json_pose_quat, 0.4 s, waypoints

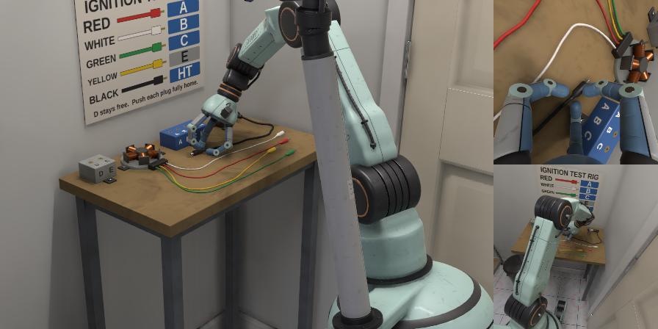R 520 -62 808, 13 53 -84, 94 21 27, 23, tips 0 -20 132, 17 10 132, -17 10 132. Base. Camera -608 1129 1480, 58 -71 -40, -77 -64 1
{"arm": {"position": [0.520, -0.062, 0.808], "rotation": [0.112, -0.573, -0.769, -0.260], "gripper": 0.023, "thumb": [0.000, -0.020, 0.132], "index": [0.017, 0.010, 0.132], "middle": [-0.017, 0.010, 0.132]}, "base": [0.000, 0.000, 0.000]}

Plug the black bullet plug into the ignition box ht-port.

{"arm": {"position": [0.521, -0.061, 0.804], "gripper": 0.022, "thumb": [0.000, -0.017, 0.133], "index": [0.015, 0.009, 0.133], "middle": [-0.016, 0.009, 0.132]}}
